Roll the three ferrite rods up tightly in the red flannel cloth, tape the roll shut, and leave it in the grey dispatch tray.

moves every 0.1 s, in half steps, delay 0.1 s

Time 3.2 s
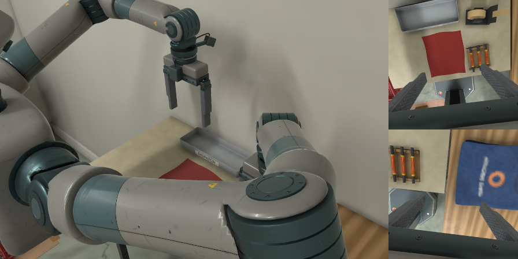C536 R528671386500600500568500427128e512576307 L484649472500600500568500427128e418579526

R496436499e502444502 L496438501e502446498
R498438500e502444502 L496440501e502446498
R498444500e503446505 L496444499e504450499
R498444500e503446505 L498444500e504450499
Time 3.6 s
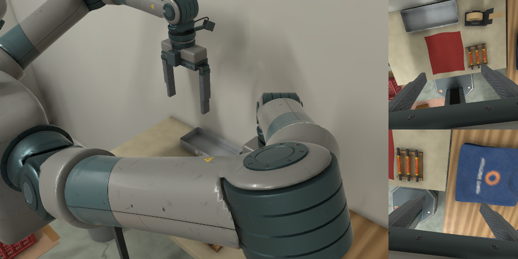C536 R528660386500600500568500427128e511566307 L484638472500600500568500427128e417570526

R496444499e503446505 L498446500e504450499
R496444499e503446505 L496446499e504448499
R496442499e503444505 L496444499e502446498
R496440499e501442504 L496440499e502446498
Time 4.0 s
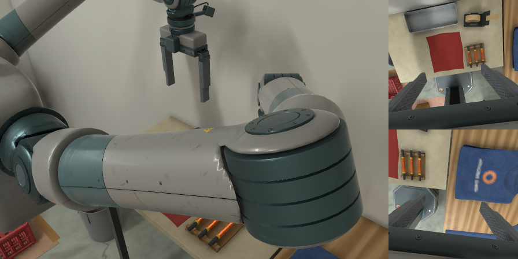C536 R528651386500600500568500427128e511557307 L484629472500600500568500427128e417560526

R496444499e503444505 L496444501e502448498
R496444501e503444505 L496444501e502448498
R496444501e503446505 L496446501e504450499
R498444502e503446505 L496446499e504450499
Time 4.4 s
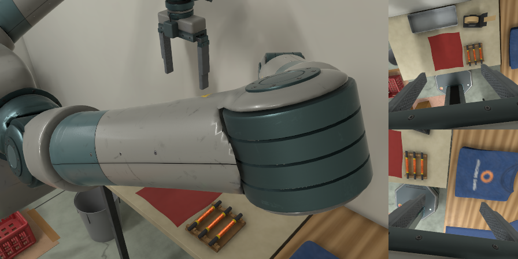C536 R528641386500600500568500427128e511547307 L484619472500600500568500427128e417550526

R498450500e505448505 L496450499e504452499
R496460499e507452505 L496458499e506456499
R496472499e505466505 L496472499e506470499
hold
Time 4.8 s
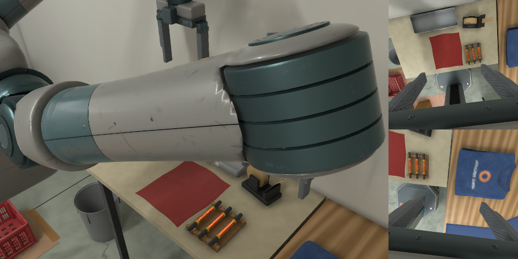C536 R528633386500600500568500427128e512537308 L484611472500600500568500427128e418540526

hold
L498496502
hold
hold
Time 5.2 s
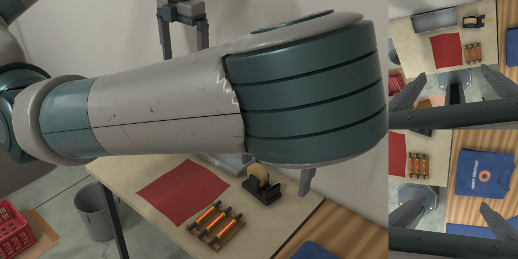C536 R528632386500600500568500427128e512536308 L484610472500600500568500427128e418540526

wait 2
R494498501502502502500
R489500506505508505500
R481502513511514508500e499510492
R474504522516522511500e496512487
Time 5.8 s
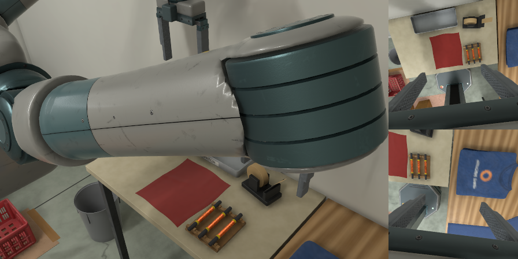C536 R527633387497600503565504424128e512537306 L484610473500600500568500427128e418540526

R468504531521528516500e495518481
R460504541526536523500e496528477
R458500551531544530500e495538471
R456494563536552535500e494544468
